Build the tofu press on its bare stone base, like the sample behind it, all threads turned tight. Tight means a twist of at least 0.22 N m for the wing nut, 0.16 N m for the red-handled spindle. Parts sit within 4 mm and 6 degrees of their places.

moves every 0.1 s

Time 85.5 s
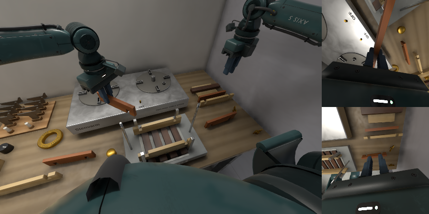C548 R570573365500600500590500544018e613527303 L454585335499600499449499414011e402521281 E482548

L530485488500518499500e512490505
L528486482500518499500e509491503
L526486480500519500500e508491502
L526487479500519500500
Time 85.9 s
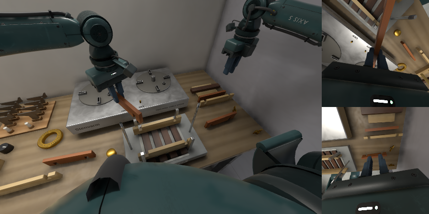C548 R570573365500600500590500544018e613527303 L466579328500600500427499431011e406517283 E482548

L528489478500519500500
L527494478500518500500
L526504479500518500500
L522516482499518500500
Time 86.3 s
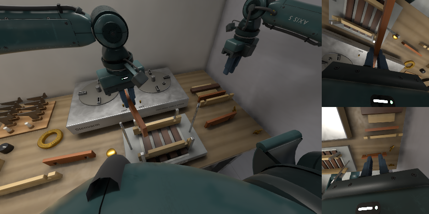C548 R570573365500600500590500544018e613527303 L477576319499600500411499454011e410516285 E482548

L516530487499515500500e508512508
L509540493500511499500e505516507
L504544497500506499500
L501541499
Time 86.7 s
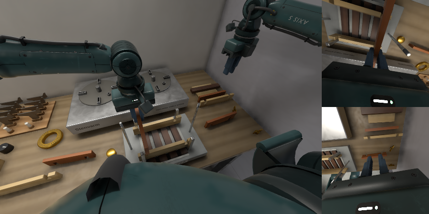C548 R570573365500600500590500544018e613527303 L482592315500600499405500470011e413523288 E482548

L499530500
L499519500
L500509500
L500504501
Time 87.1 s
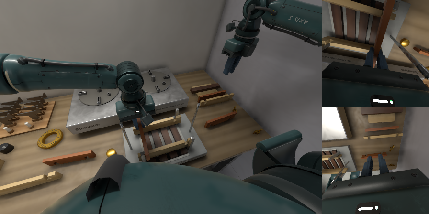C548 R570573365500600500590500544018e613527303 L482601315500600499405500470011e413528289 E482548

L500501501
hold
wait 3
L499500500
L498502499501500501500
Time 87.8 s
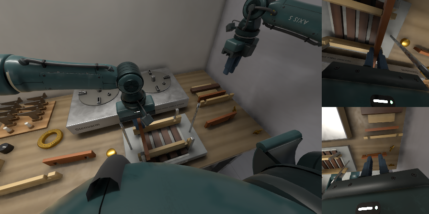C548 R570573365500600500590500544018e613527303 L482602315500600500405500469011e413528289 E482548

L498506499
L499510500
L500514500
L500516500
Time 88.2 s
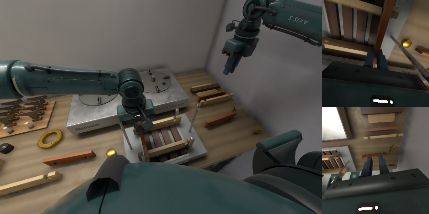C548 R570573365500600500590500544018e613527303 L481606315499600500405499469011e413530290 E482548

L500517500
L500516500e503507502
L500515500e504504502
L500512500e502504501
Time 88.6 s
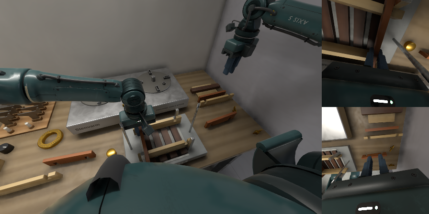C548 R570573365500600500590500544018e613527303 L481613315499600500405499469011e414533290 E482548

hold
R500499500 L500501500
hold
hold
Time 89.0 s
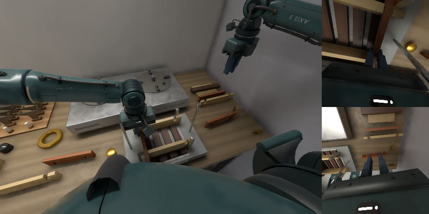C548 R570573365500600500590500544018e613527303 L481614315499600500405500469011e415534291 E482548

L500500500500500500510
L500500500500500500507
hold
hold
R500500500500499500509 L500499500
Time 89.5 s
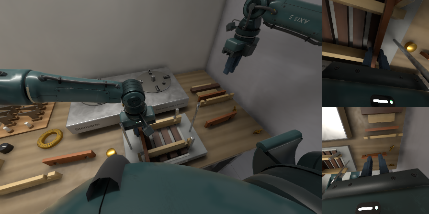C548 R570573365500600500590500544018e613527303 L481614315500600500405500470018e415534291 E482548

R500501498500498500500 L500495500
R499503496500495500500 L500487500
R498505493500491500500 L500475500
R498507489500487500500 L499464500
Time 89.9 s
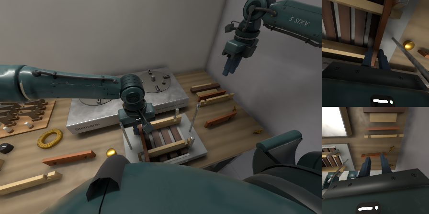C548 R569574364500600500586500550027e613527302 L481608315500600500405500469018e414531290 E482548

R498508487500484500500 L496456500500497500500
R498509485500482500500 L492452498500492500500e489473490
R497510485500481500500 L481456497500487500500e482473485
R497510484500481500500 L470464496499484500500e475480481
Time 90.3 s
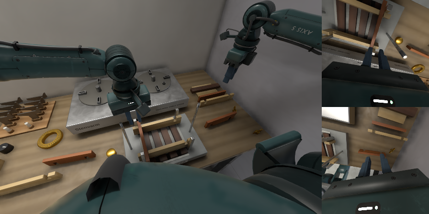C548 R568578358500600501571500571027e616530299 L477589314499600501409500459018e409521286 E482548

R497510485500481500500 L460476494499482500500e468487476
R497510485500480500500 L454486493500481500500e465492472
R497511485499481500500 L451493492500482500500e465497470
R497511486499481500500 L450495493499482500500e466500468
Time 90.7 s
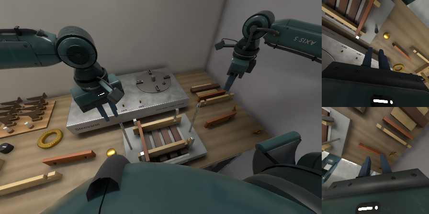C548 R567582351500600500548500588027e619532296 L459582312500600500423500437018e394517274 E482548

R497512486500481500500 L450496493499482500500e468500466
R497513487500481500500 L451496493500482501500
R498514488500481500500 L451496492500481501500
R498515489500481500500 L450497492500481500500
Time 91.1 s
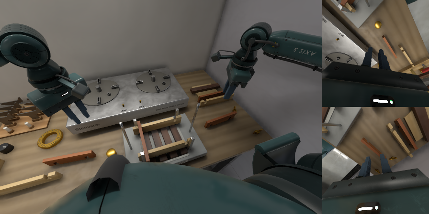C548 R566588346500600500521500598027e621534293 L437580309499600500443500418018e381518259 E482548

R498515490500481500500 L450496493500482500500
R499515491500481500500 L450496493499482501500e483505467
R499516492500481500500 L450496493499482501500e486503468
R499517493500481500500 L451496493500482500500e488504468
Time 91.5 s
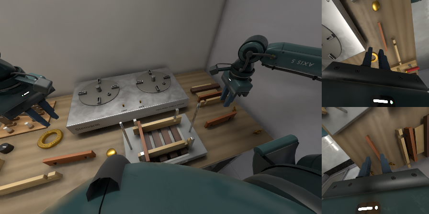C548 R566595342500600501492499600027e622536291 L416578305500600499467499406018e373521244 E482548

R498518494500481500500 L450496492500482500500
R499519495500482500500 L450496492500481500500
R500523497500486500500 L451496493500481501500
R500526497500491500500 L451496493500482501500
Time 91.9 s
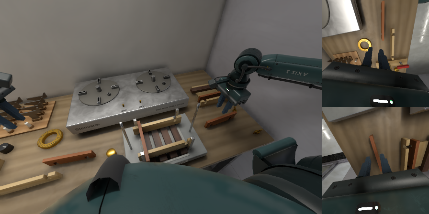C548 R565603340500600501467500595027e622537291 L395576302500600499494499400018e369524232 E482548

R500523499500496500500 L450496493500482500500
R499517500 L451496493500482500500e498502486
R499510500 L456497493499484501500
L462497494500486501500
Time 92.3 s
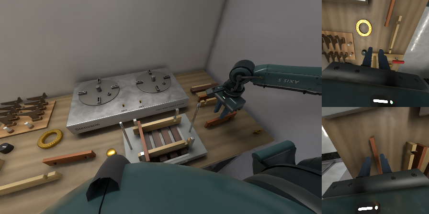C548 R565611339500600500464500593027e621538292 L375575300500600499520499402018e368526225 E482548

L473498496500490500500
L483499497500494500500
hold
L498500500500499501500
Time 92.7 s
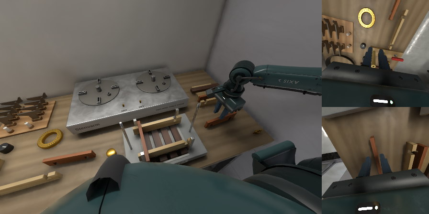C548 R565611339500600501464500593027e621538292 L366574298500600499530499405018e368527224 E482548

hold
hold
R500506500
R500513500
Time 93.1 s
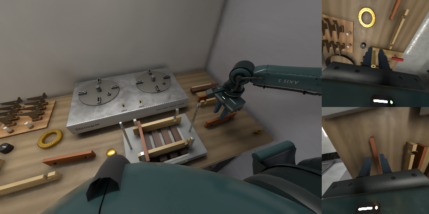C548 R565612339500600501464499593027e621538292 L366574298499600499530499405018e368526224 E482548

R500523500499500500500
R500529500e496501509
R500525500e496501508
R500516500e497501505 L500500500
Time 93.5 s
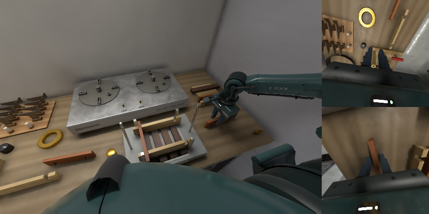C548 R565623339500600500464500593027e619539295 L366574298499600499530499405018e368526224 E482548

R500508499e499501502
Re500499501
hold
R500500500500499500473
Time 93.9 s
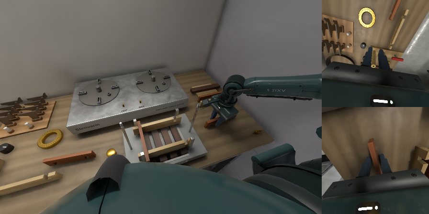C548 R565625339500600500464500593027e619539296 L366574298499600499530499405018e368526224 E482548

hold
hold
hold
hold
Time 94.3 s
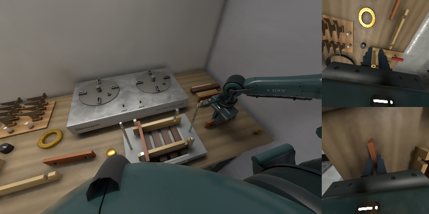C548 R565625339500600500463500593011e619539296 L366574298499600499530499405018e368526224 E482548

hold
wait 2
R500494500
R500486500
R500474501
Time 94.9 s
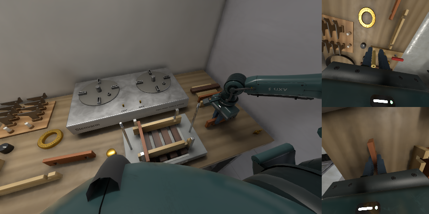C548 R565622339500600500463500593011e620539295 L366574298499600499530499405018e368526224 E482548

R499464500500499500500
R497460498500493500500
R495462496500487500500
R492465495500483500500
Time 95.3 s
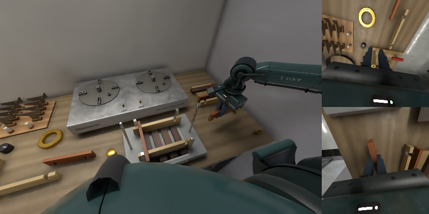C548 R564606338500600500455500589011e622538291 L366574298499600499530499405018e368527224 E482548

R489467493500482500500
R486469491499481500500
R484471490499481500500
R482474489500481500500
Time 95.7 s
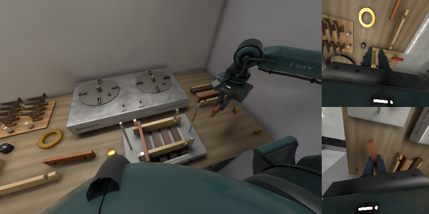C548 R558593335500600500432500573011e621536292 L366574298499600499530499405018e368527224 E482548

R481475487500482500500
R480476486500482500500e492487510
R479477486500481500500
R478477486500481500500
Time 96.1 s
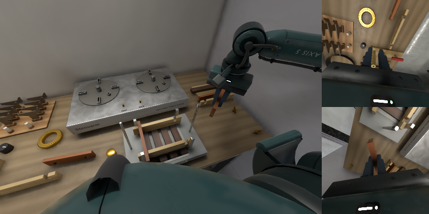C548 R550582329500600500414500552011e618531296 L366574298499600499530499405018e368526224 E482548

R478477486500481500500
R478477486500482500500
R479477486499482500500
R479477486499482500500
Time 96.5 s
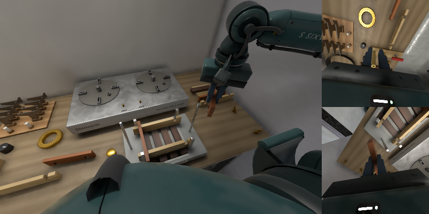C548 R540572323500600500404500526011e613525302 L366574298499600499530499405018e368526224 E482548

R478477486500481500500
R478477486500481500500
R478478486500481500500
R476483485500482500500e480481512
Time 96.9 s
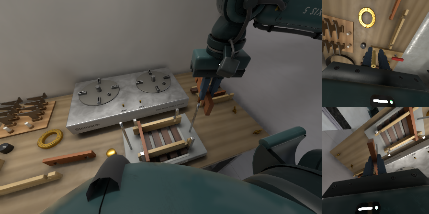C548 R531562316501600500400501498011e605518308 L366574298499600499530499405018e368526224 E482548

R476490485500483500500
R480504487500483501500
R485520490499484501500
R492537495499490500500
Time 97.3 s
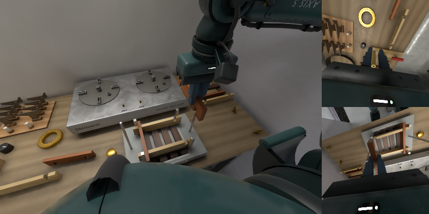C548 R523564311500600500404500473011e598515313 L366574298499600499530499405018e368526224 E482548

R497549498500496500500e496518509
R499554499e499519507
R500554500e498520507
R500549500
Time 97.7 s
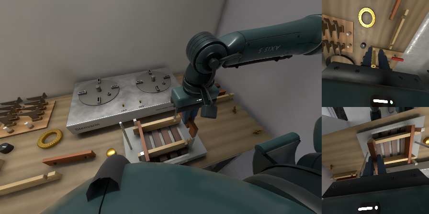C548 R522586310500600500405500470011e596523317 L366574298499600499530499405018e368526224 E482548

R500542500
R500530500
R500519500
R500509500
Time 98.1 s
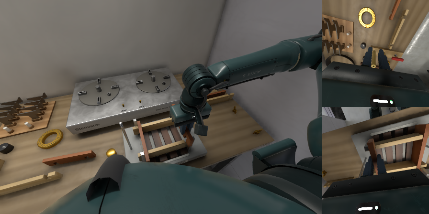C548 R521600310500600500405500470011e595529319 L366574298499600499530499405018e368526224 E482548

R500503500
hold
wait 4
R501501501
R502502501
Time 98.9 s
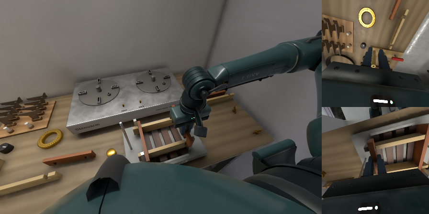C548 R522601311500600500405500470011e595530319 L366574298499600499530499405018e368526224 E482548

R502506501
R501510500
R500514500
R500516500
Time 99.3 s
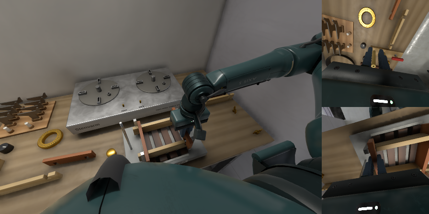C548 R522606311500600500405500470011e595532320 L366574298499600499530499405018e368526224 E482548

R500517500
R500516500
R500514500e498505502
R500511500e497501502
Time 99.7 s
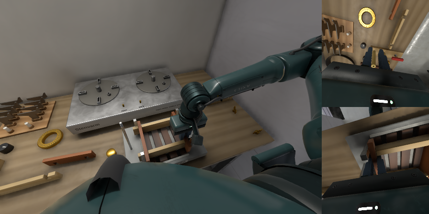C548 R522612311500600500405500470011e594535320 L366574298499600499530499405018e368526224 E482548

R500506500e499501501
R500502500e501502500
Re500502500
hold
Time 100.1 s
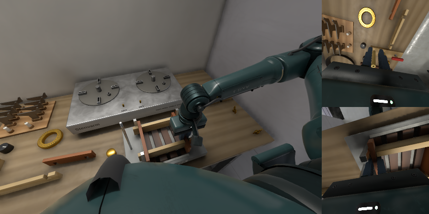C548 R522613311500600500405500470011e594535321 L366574298499600499530499405018e368526224 E482548

R500502500500499500510
R500502500500499500507
hold
hold
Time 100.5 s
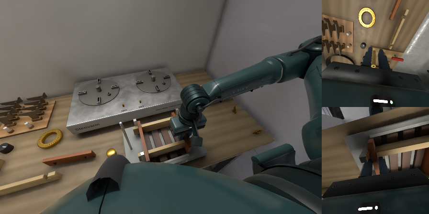C548 R522613311500600500405500469018e593536321 L366574298499600499530499405018e368526224 E482548

R500499500 L501500499500500500509
R500494500 L503502497
R500486500 L506506492
R500474500 L511511485
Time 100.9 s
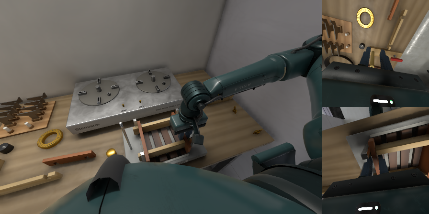C548 R522609311500600500405500469018e594534320 L368576296499600499530499405027e368527222 E482548

R500463500 L516516477
R500453500 L521521470
R500448500500501500500e506474492 L524525467500501499500
R501448501500502500500e505475491 L524530467
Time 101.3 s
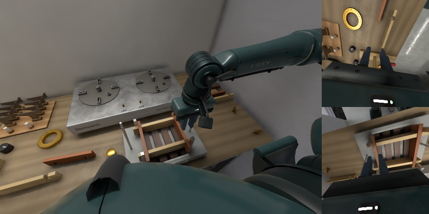C548 R522589311500600500405500470018e597526318 L377586284500600500530500404027e367533211 E482548

R502451503500504500500e507478490 L522535470500501500500
R505459506499510500500 L518540476
R509468510499516500500 L513543482
R514478516500519500500 L508542489
